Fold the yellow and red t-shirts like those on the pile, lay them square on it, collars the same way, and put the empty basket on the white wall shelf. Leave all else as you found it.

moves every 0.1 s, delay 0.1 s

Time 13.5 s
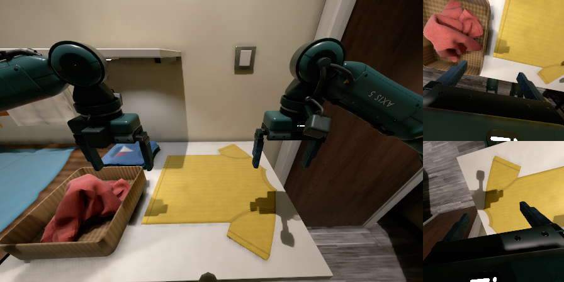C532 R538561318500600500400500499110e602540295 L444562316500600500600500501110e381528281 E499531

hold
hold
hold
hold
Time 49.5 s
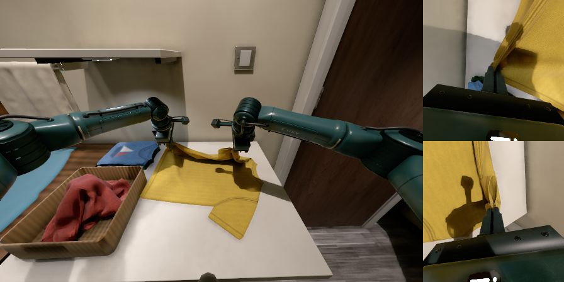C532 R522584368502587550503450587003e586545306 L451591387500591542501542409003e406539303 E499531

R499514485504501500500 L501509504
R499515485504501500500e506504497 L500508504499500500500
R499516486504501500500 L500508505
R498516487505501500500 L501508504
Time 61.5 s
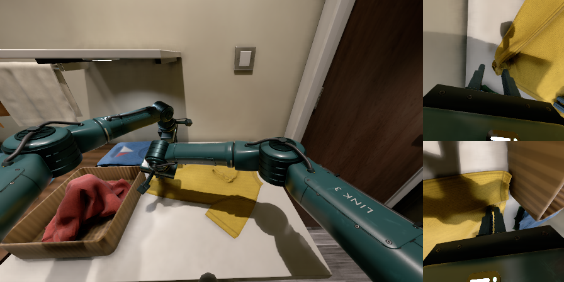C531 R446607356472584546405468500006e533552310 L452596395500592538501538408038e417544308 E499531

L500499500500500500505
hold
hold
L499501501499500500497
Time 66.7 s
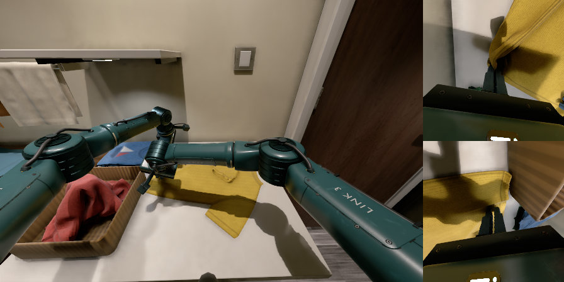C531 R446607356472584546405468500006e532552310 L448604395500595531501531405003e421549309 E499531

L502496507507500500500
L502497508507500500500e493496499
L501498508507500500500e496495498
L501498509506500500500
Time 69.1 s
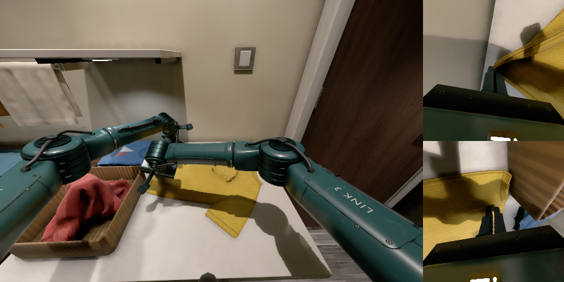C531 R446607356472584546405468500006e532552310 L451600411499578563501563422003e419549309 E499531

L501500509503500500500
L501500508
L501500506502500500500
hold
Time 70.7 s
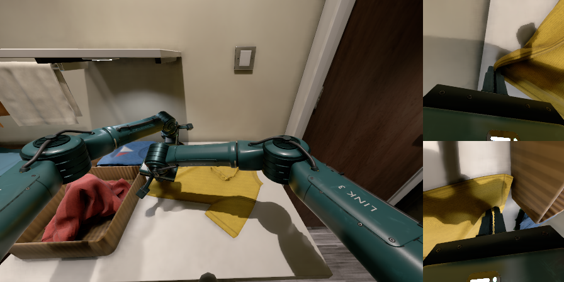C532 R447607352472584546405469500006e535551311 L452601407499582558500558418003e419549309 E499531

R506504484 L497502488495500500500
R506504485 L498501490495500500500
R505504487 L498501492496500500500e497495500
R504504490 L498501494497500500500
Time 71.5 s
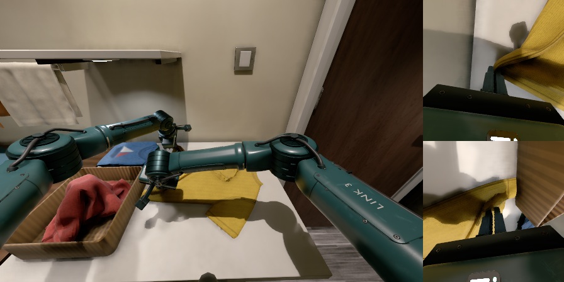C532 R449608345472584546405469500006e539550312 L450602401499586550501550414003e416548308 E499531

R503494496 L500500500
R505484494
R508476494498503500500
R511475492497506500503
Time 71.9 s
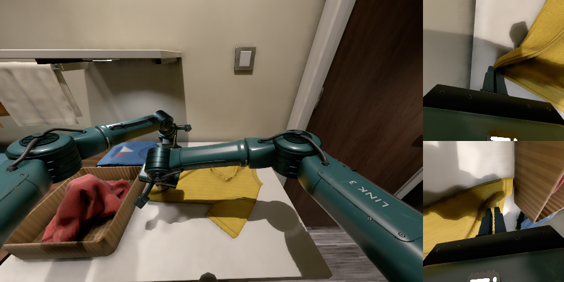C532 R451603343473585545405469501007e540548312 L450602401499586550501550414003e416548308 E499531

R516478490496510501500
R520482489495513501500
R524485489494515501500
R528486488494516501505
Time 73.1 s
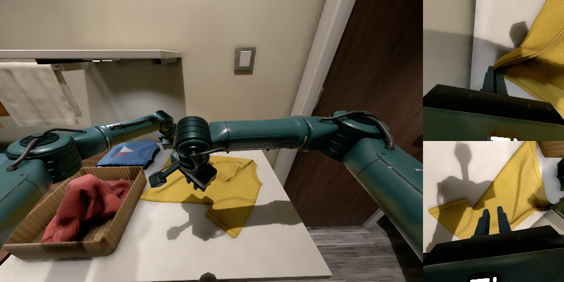C532 R485586327492594534426472561018e563538312 L450602401499586550501550414003e416548308 E499531

R526499488495515501500
R525500488494515502500
R524501488494515502500
R523501489495515502504
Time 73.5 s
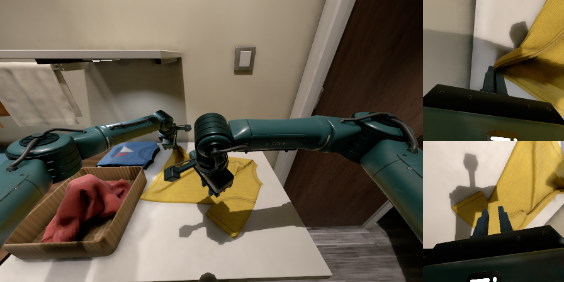C532 R496586321497596527443476578022e572538310 L450602401499586550501550414003e416548308 E499531

R523501489495515501500
R523501489495516501500
R522501489495516502500
R522501489494515502504
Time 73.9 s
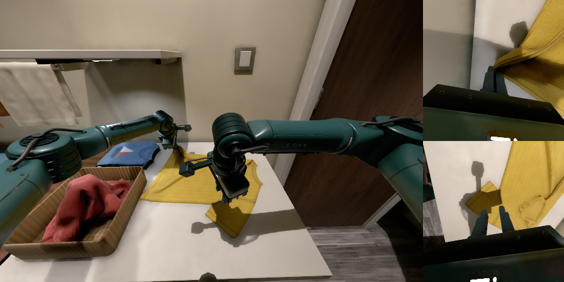C532 R506586316500598521463480591026e580540308 L450602401499586550501550414003e416548308 E499531

R521502489494515502500
R520503489495515502500
R519504490495514502500
R517504492496513501500
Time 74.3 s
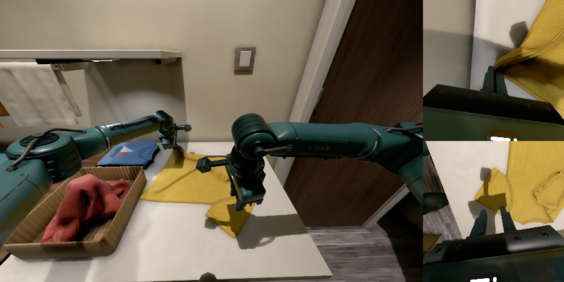C532 R515587312500599514484486598030e588541304 L450602401499586550501550414003e416548308 E499531

R513503494496511501500
R509502495497508501505
R505501497
hold
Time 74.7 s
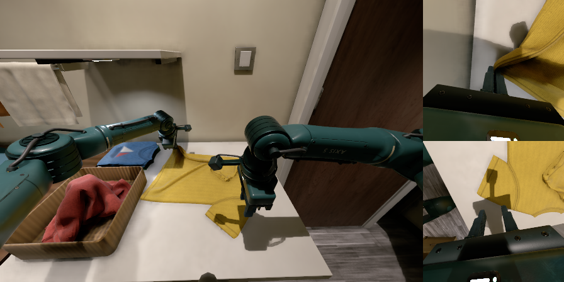C532 R520588309500600509499491600035e594543301 L450602401499586550501550414003e416548308 E499531

R500500500500500500497
hold
hold
hold
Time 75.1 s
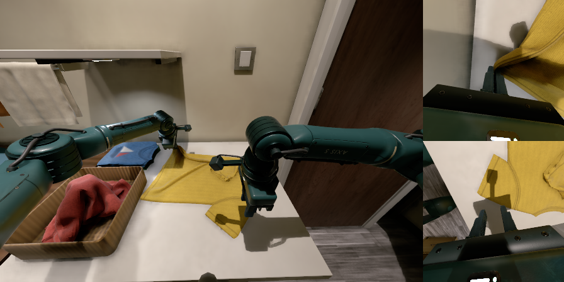C532 R520588309500600509499491600032e595543301 L450602401499586550501550414003e416548308 E499531

hold
L497500504
L494500509502502500500
L492500512503503499500
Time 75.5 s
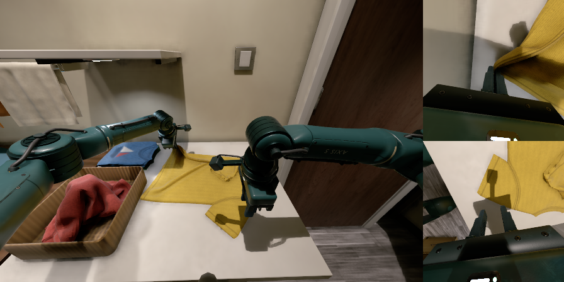C532 R520588309500600509499491600032e595543301 L449602403499586551500551414003e416548308 E499531

L490499512504503499500
L491497511504503500500
L493497509505503501500
L495497505504503500500
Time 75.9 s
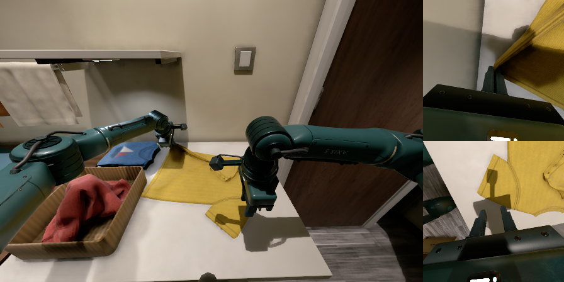C532 R520588309500600509499491600032e595543301 L446601407502583555497555417003e416550308 E499531

L496496502503503500500
L498493499501502500500
L499490496
L500488494498500500500
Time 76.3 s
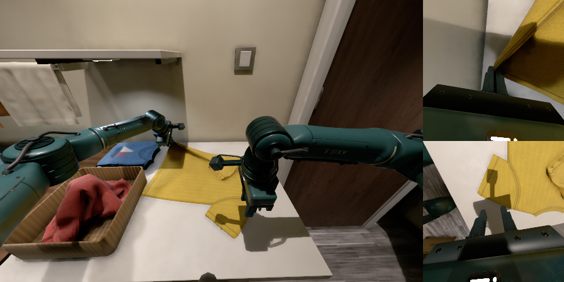C532 R520588309500600509499491600032e595543301 L445599408504581558494558419003e414549307 E499531

L500488492
L500490491498500500500
L499493490498500500500
L499494490
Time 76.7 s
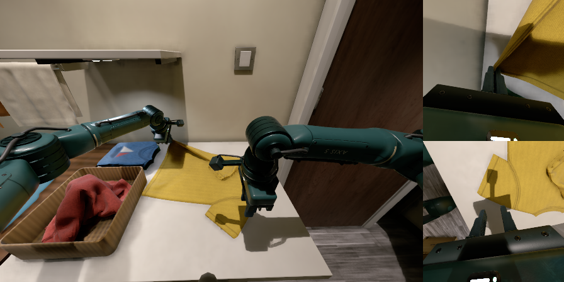C532 R520588309500600509499491600032e595543301 L445595404504583556494556417003e411547306 E499531

L499495489498500500500
L499497489
L500498489e492494497
L500499491499500501500
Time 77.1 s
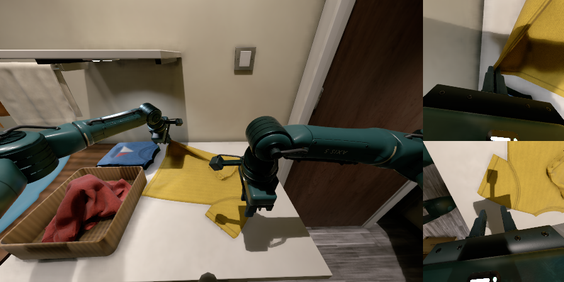C532 R520588309500600509499491600032e594543301 L444593400504584554494554416003e407545304 E499531

L500498493
L499500496499501500500
hold
hold
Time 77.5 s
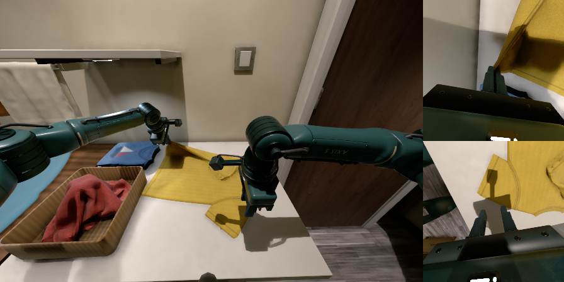C532 R520588309500600509499491600032e595543301 L444593397504585553493553416003e404543303 E499531

hold
hold
hold
L501499500
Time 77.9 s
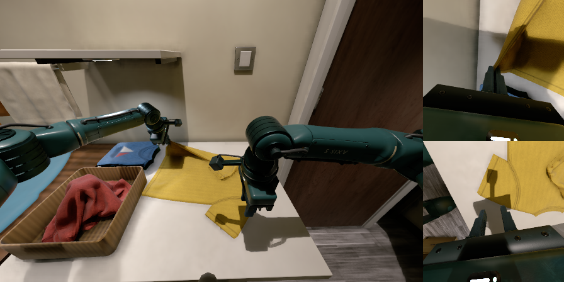C532 R520588309500600509499491600032e595543301 L444593397504585553493553416003e404543303 E499531

hold
hold
hold
L500501497
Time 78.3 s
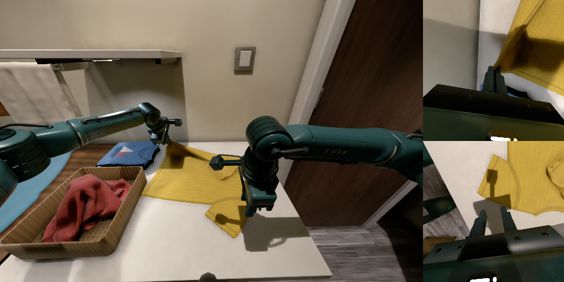C532 R520588309500600509499491600032e594543301 L444592397504585553493553416003e404543303 E499531

L499502493501500500500
L499503491503501500500
L499504490503501500500
L499506489503501499500
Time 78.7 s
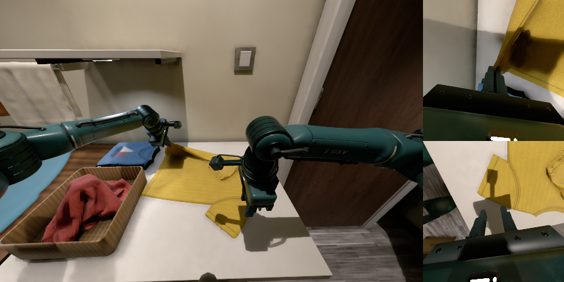C532 R520588309500600509499491600032e595543301 L444593394505583555493556417003e401543301 E499531

L499506490503501499500
L499507490503502500500
L499507490503502500500
L499507491
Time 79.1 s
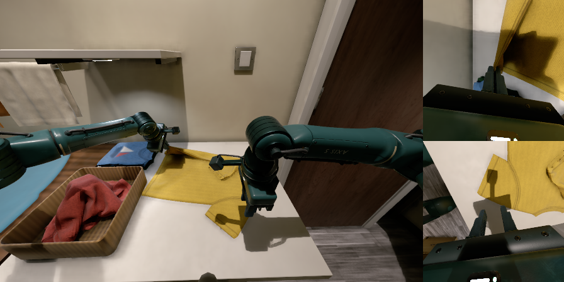C532 R520588309500600509499491600032e594543301 L444596390506581559491559420003e396544298 E499531

L499507492502501500500
L500508493503501500500
L500509493503501499500
L499509493502501499500e494500495
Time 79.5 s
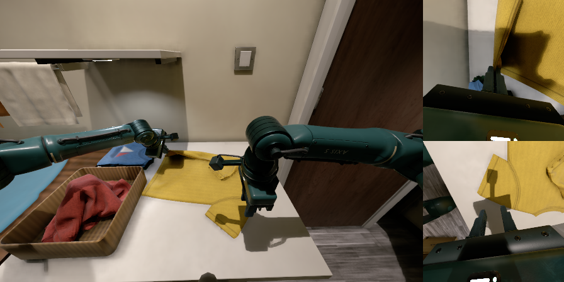C532 R520588309500600509499491600032e595543301 L443600387507578562491562422003e392546296 E499531

Re500498500 L500510493502500500500e496501495
L500509494502500500500
L500509494502501500500
L499509496502501500500
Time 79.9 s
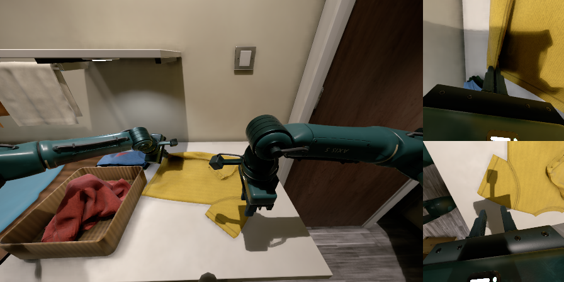C532 R520588309500600509499491600032e595542301 L443603384508577564491564424003e390547294 E499531

L500506498
L500503499501500500500
L500501499
hold
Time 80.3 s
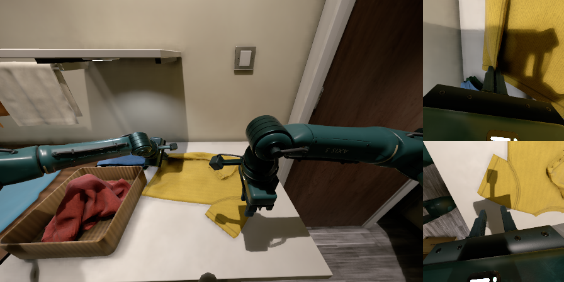C532 R520588309500600509499491600032e595542301 L443605383508575565490566425003e389548293 E499531

hold
L500500500500500500516
hold
hold
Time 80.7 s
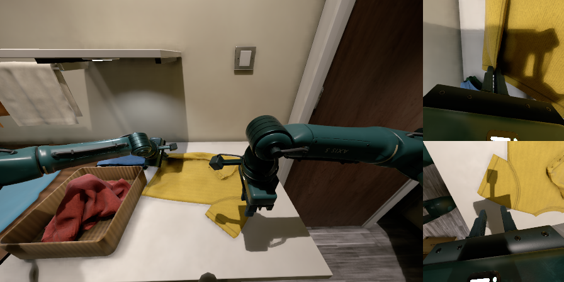C532 R520588309500600509499491600032e595542301 L443605383508575565490566425009e389548293 E499531

hold
hold
hold
R499502500 L501494498498500500500
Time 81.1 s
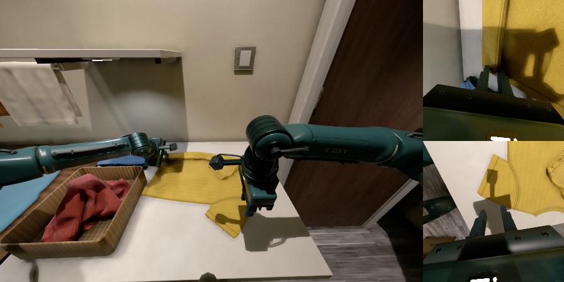C532 R520588309500600509499491600032e595542301 L443605383508575565490566425019e389548293 E499531

R498504499499501500500 L503487495496500501500
R497506498498502500500 L505483492494500502500
R496507498498502500500 L505482488492500502505
R495507498498501500500 L504484484491500504500
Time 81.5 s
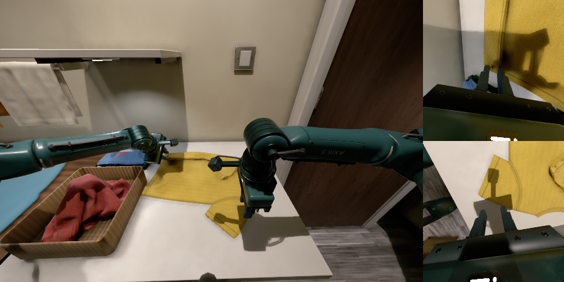C532 R519590309500600507501493600032e594543301 L444600380507580560489560421019e389546293 E499531

R496506498498501500503 L503485480490499505500
R497506498499502500500 L502487476489499506500
R497506498499502500496 L500489474490499506500e502486500
R496506498499501500500 L499493473490500506500e501488499
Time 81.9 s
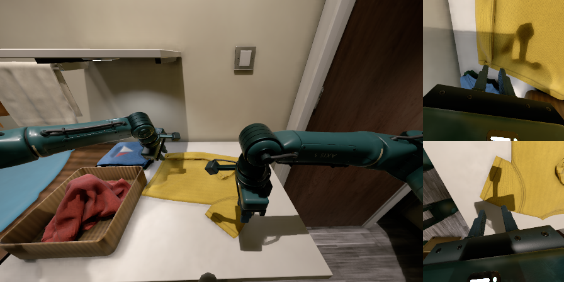C532 R517593308500600505503495600035e592544303 L446594371500588548486547413024e390540294 E499531

R496506498499501500500 L499496474489499505504e503488500
R496506498499501500500 L499499474489499505500e503493501
R497506498498502500500 L499501473489498505500e503494501
R497506499 L498504472489498505500
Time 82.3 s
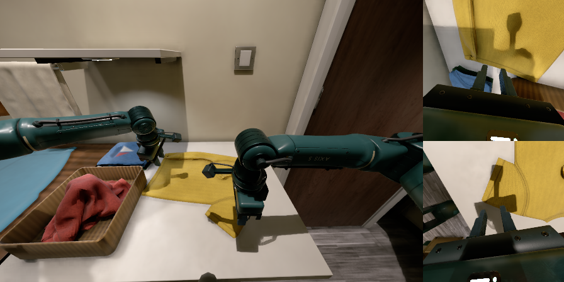C532 R516595307500600503504497600030e590546303 L445593360493594534484533407028e391536294 E499531

R496506499499502500500 L498505472489497505500
R496506499499502500503 L497507472488497504500
R497507498499501500503 L497508473488498504500
R497507498499501501503 L497510476489498505500
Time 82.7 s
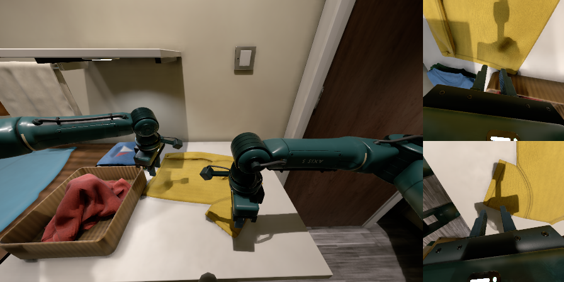C532 R514598307501600501507499600033e589547304 L444595348486597518486516402028e392534294 E499531

R497508498499502501495 L498511478489498505500
R498509499 L498512483491498503500
R499510499 L497513487494499502500
R499509499 L498514491
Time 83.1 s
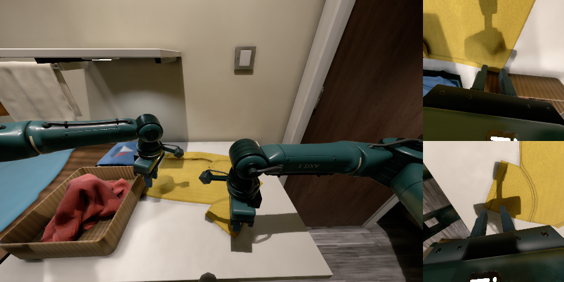C532 R513601306500600500509500600028e588549305 L443600339480598504489502401028e393536295 E499531

R499507499 L499512495
R499504500 L499507498
hold
L500500500
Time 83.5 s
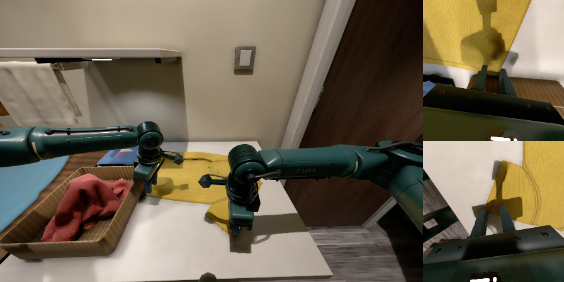C532 R513604306500600500509500600028e588551305 L443604337479598502489500401028e393538295 E499531

hold
hold
R500502500 L500502501
R500505500 L500505501
